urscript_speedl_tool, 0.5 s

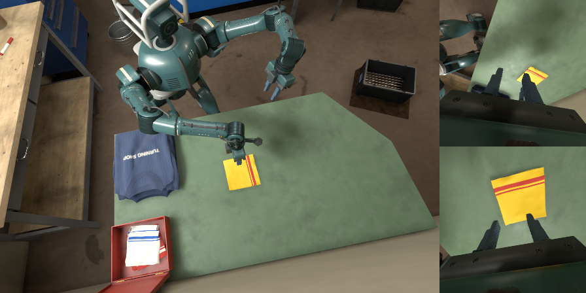R 3 919 335, 2 100 -7, 20 -8 -98, 55. L 146 779 557, -24 96 -13, 49 1 -87, 40. Base. Camera 1843, -7 92 38, 100 8 0

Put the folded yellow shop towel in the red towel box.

speedl(in_tool([0.029, -0.026, 0.044, -0.02, 0.01, 0.10]), a=5) # right
rq_move(128) # right
speedl(in_tool([0.000, 0.000, 0.000, 0.00, 0.00, 0.00]), a=5) # left
rq_move(162) # left
set_base([0.000, 0.000, 0.000])
